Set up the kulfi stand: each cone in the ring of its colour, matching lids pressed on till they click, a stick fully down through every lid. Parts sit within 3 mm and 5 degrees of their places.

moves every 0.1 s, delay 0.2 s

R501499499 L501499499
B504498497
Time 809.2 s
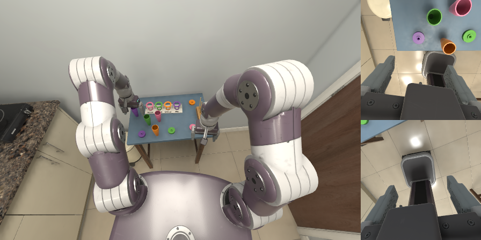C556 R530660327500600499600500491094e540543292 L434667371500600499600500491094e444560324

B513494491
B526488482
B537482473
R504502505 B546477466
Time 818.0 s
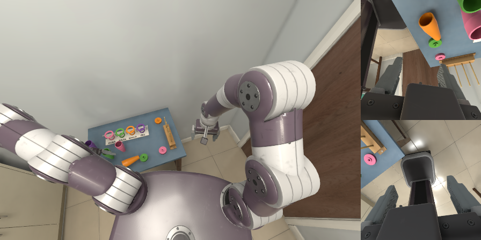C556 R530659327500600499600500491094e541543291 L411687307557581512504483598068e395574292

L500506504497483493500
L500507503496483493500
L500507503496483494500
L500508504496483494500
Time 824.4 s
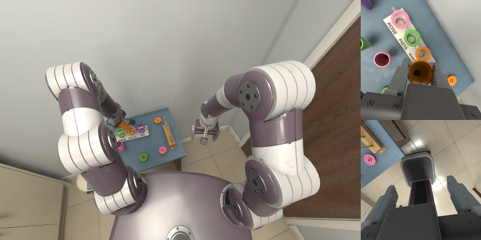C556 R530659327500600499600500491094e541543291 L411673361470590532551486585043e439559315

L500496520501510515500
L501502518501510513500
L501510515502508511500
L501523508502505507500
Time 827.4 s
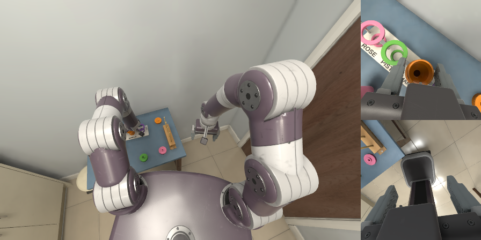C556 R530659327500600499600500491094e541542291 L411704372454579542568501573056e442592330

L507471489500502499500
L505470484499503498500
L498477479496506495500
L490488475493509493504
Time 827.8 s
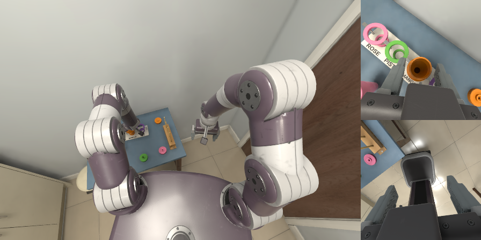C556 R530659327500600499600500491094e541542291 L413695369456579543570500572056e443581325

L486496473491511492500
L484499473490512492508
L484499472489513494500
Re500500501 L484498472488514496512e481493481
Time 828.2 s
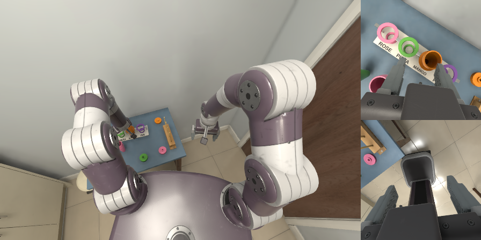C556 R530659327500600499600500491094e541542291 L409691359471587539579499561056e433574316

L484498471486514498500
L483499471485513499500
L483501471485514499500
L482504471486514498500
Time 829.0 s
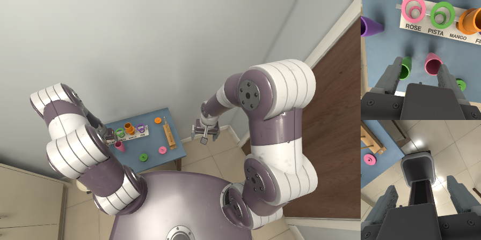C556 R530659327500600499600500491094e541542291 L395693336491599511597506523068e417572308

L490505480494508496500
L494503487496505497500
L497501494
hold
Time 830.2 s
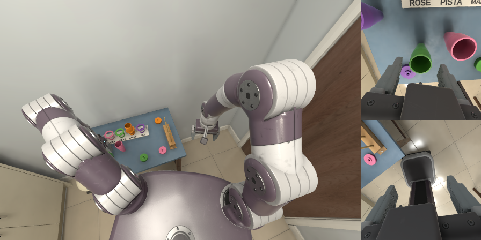C556 R530659327500600499600500491094e541542292 L390703326501600499600499507068e409583308

L501504499
hold
hold
L501499499500500500471
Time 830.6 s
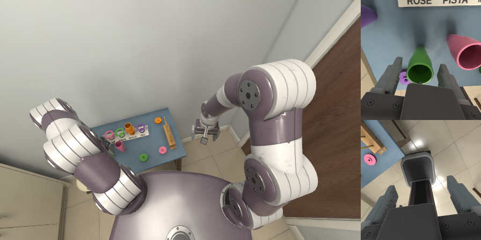C556 R530659327500600499600500491094e541542292 L390708326501600500600500507068e408585309

hold
hold
hold
L501493499
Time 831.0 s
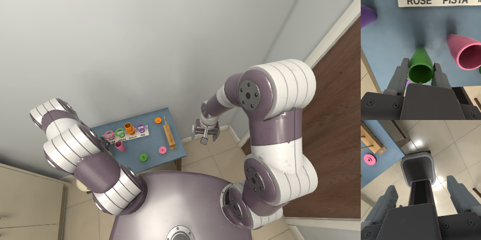C556 R530659327500600499600500491094e541542292 L390708326501600499600499507043e408585309

L501484499
L500471500
L501458500
L502450505500503500500
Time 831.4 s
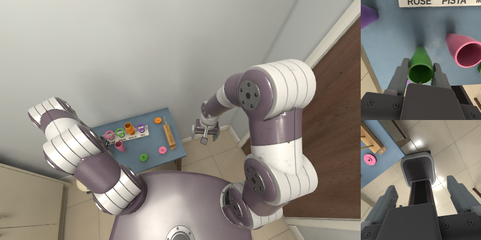C556 R530659327500600499600500491094e541542291 L390703326500600500600500507043e410580307

L504449513499507500500
L506456524499511500500
L507468534500515500500
L508481541500517499500
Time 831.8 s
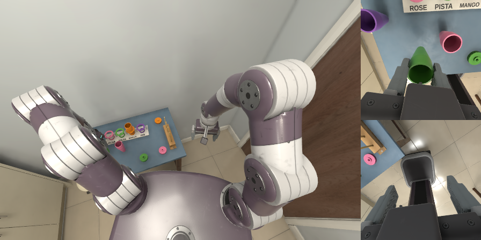C556 R530659327500600499600500491094e541542292 L390683331500600499600500500043e417566305

L509492542500518499500
L509499542500519500500
L509503542501519500500
L508510539501518500500
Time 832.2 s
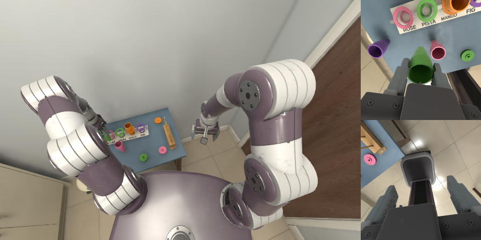C556 R530659327500600499600500491094e541542291 L393677348500600499597499475043e421568313

L508520535501516500500
L506524526501512500500
L503522514
L501515504501502501500
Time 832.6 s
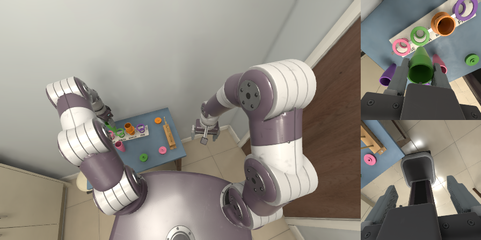C556 R530659327500600499600500491094e541542291 L396683364500600498587499452043e422579323

L501506499
hold
L501499499
hold
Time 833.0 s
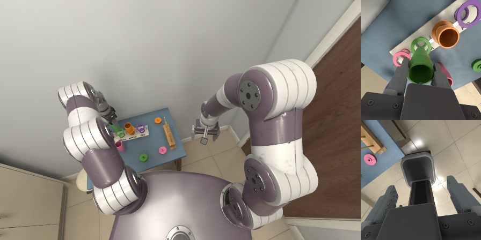C556 R530659327500600499600500491094e541542291 L397688366500600499586500448043e422582324

L500505499
L500515498501500499500
L500526498
L500534499
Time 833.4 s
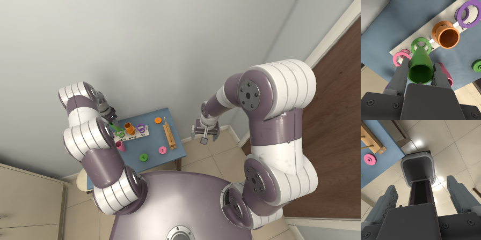C556 R530659327500600499600500491094e541542291 L396690366500600499586500449043e421585325

Re500500502 L501532499e498531503
L501522499
L501511499501500500515
hold
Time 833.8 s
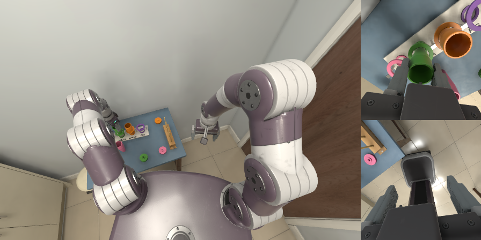C556 R530659327500600499600500491094e541542291 L396704366501600499586499448043e420596326

hold
hold
L501499499
hold
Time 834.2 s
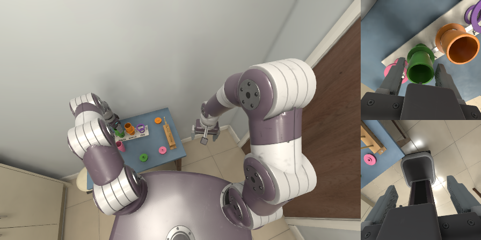C556 R530659327500600499600500491094e541542292 L396706366501600500586499448058e420597326

hold
hold
hold
L501488499499500501500
L501477498
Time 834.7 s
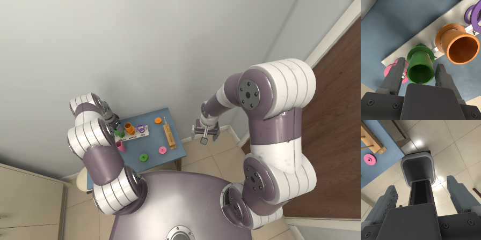C556 R530659327500600499600500491094e541542291 L396706366501600500586499448058e420597326

L503468492500499501500
L506466483500498500507
L511474467500497500500
L515486454500496500503
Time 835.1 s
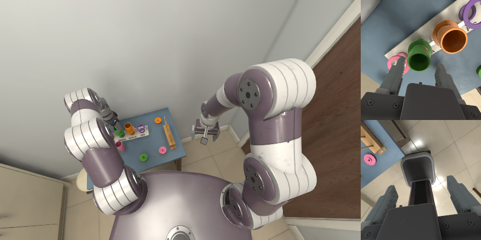C556 R530659327500600499600500491094e541542291 L397694363500600500586500450065e422585323

L517498449499496500500
L517506452499496500500
L512510465
L507511479499498499500
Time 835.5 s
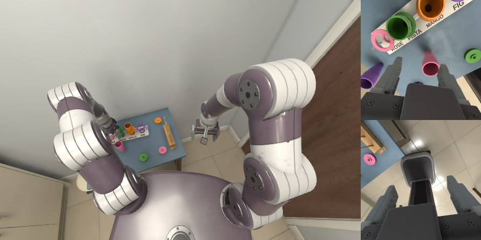C556 R530659327500600499600500491094e541542292 L404692344499600500589501455068e424575315

L504507490499499499500
L502502496
hold
hold
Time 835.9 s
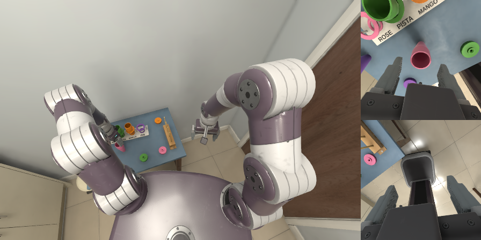C556 R530659327500600499600500491094e541542292 L406696338500600499590500456068e423576313

hold
hold
L500507499
L500515500
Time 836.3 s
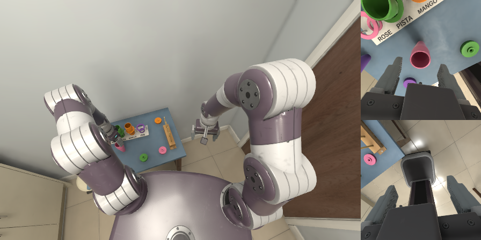C556 R530659327500600499600500491094e541542292 L406695338500600499590499456068e423576314

L500521499
L501523499501500500500
L501519499
L501511499
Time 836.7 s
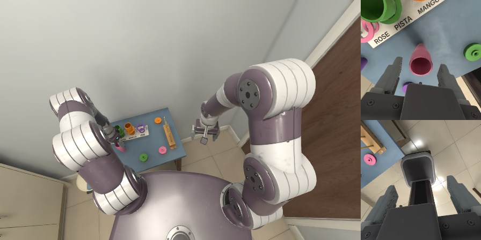C556 R530659327500600499600500491094e541542292 L405704338501600499590499456068e421583316

L501504499
L501500499
hold
L501499499500500500471
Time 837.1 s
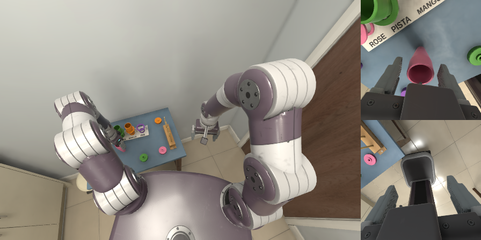C556 R530659327500600499600500491094e541542292 L405708338500600499590499456068e420586317

hold
hold
hold
L500497499
